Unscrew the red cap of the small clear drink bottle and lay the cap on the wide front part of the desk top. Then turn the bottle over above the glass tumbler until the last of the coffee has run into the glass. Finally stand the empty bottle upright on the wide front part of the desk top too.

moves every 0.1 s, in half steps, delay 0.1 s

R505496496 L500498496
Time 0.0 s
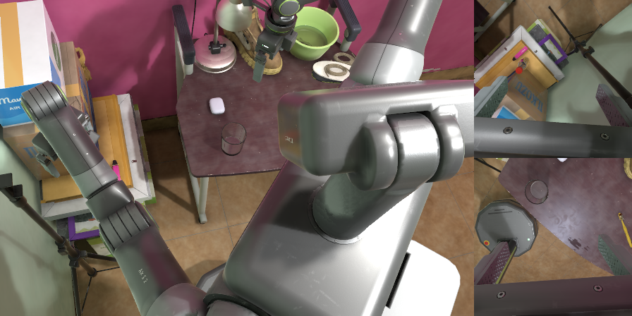C564 R541715416500600500551500586110e604622417 L426738359500600500449500414110e469703303

R494502496498498507500e498500501 L509494501508502497500
R478510493494496519495e496502501 L520488508516504492497
R455520493490496536500e526542501 L535480513533512486500
R431526493488494554495e561616499 L549470516551520481494
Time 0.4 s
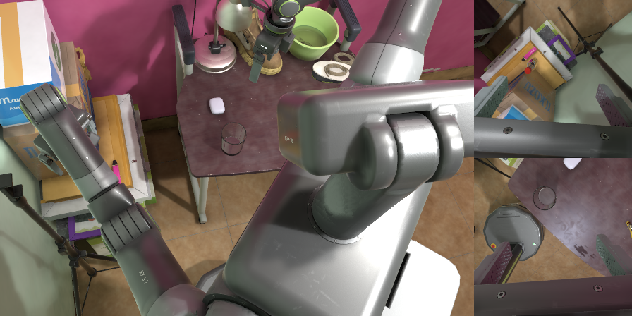C564 R535718416486599495548512587105e606626417 L430735361506599513445515418110e471706301

R423526499491492561500e569658490 L554462508562528483500
R425522504497494561496 L551458494571534489500
R426522508501496555500 L540464477572540499500
R426524508505496547495 L530476461570542510495
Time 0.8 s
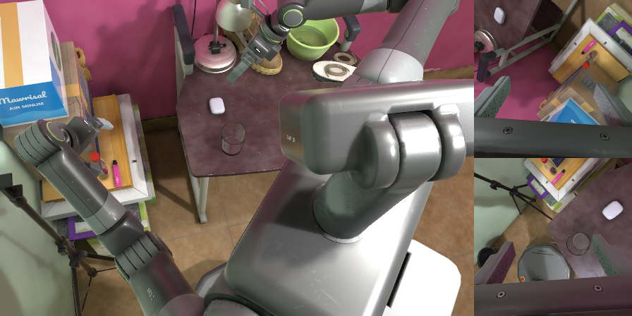C564 R518724417445583489534534588096e618659413 L441727361522580556430553452104e477719288

R427528506506498540500 L526490450566544518500
R429530505507498531496 L522504445565544525497
R426536502506498523500 L519518442562540530500
R418542496507498519496 L516532441557538534500
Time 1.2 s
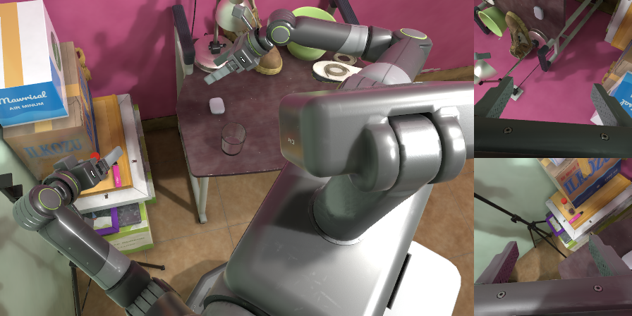C564 R502731418426567490522538590087e612694403 L446728350532551580412548504096e483731267

R409544491507498512500 L512542445553534534500
R403546487506500504495 L509548450552528532495
R398546484506502500500 L507550455551522528500
R395544481505502496496 L506548459550518526500
